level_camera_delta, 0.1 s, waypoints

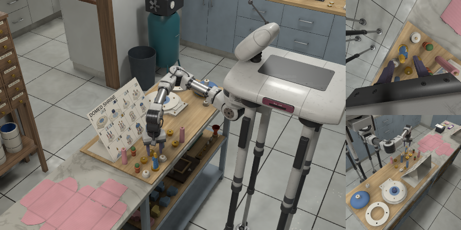R -87 1344 1434, 0 100 0, -97 0 -25, 51. Base. Camera 1477, 0 61 79, 100 0 0

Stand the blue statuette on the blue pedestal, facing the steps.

R502533500501500500500
